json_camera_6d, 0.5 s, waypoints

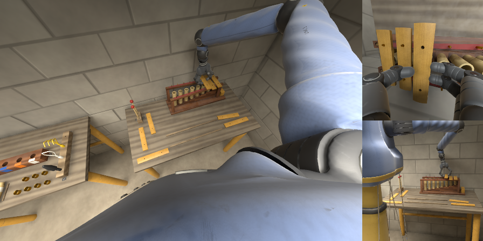R 196 -334 1032, 21 43 88, -92 40 2, 32, tips 0 -29 159, 15 25 159, -15 25 160. Base. Head -16 58. Camera 928, 0 -52 -85
{"arm": {"position": [0.196, -0.334, 1.032], "rotation": [0.341, 0.808, -0.481, -0.917, 0.398, 0.019], "gripper": 0.032, "thumb": [0.000, -0.029, 0.159], "index": [0.015, 0.025, 0.159], "middle": [-0.015, 0.025, 0.160]}, "base": [0.000, 0.000, 0.000], "head": [-0.279, 1.018]}

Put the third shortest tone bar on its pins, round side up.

{"arm": {"position": [0.197, -0.323, 1.050], "rotation": [0.341, 0.808, -0.481, -0.917, 0.398, 0.018], "gripper": 0.017, "thumb": [0.000, -0.015, 0.151], "index": [0.015, 0.018, 0.157], "middle": [-0.015, 0.018, 0.157]}, "base": [0.000, 0.000, 0.000], "head": [-0.279, 1.017]}
